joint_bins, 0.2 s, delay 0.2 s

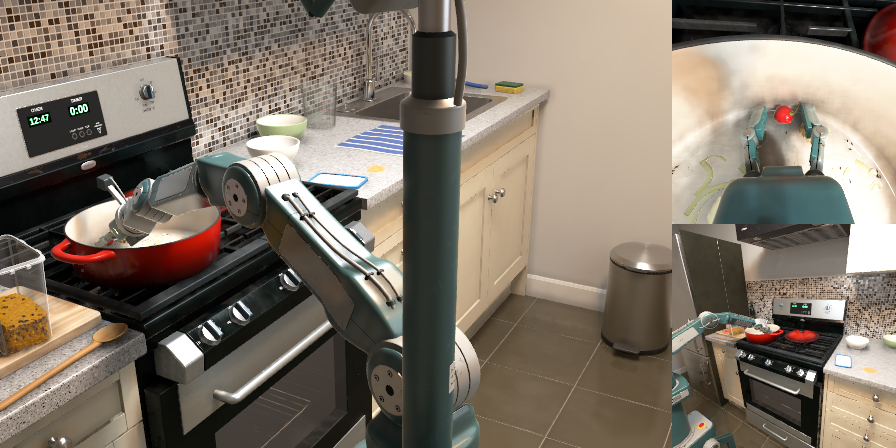R joints 16 56 56 35 15 131, 827 -204 57, 82 -9 -57, -1 -99 13, 37. Base. Camera -341 758 636, 50 -78 -36, -85 -53 -3

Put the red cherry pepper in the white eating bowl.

128 128 129 129 127 127 68 128 128 128
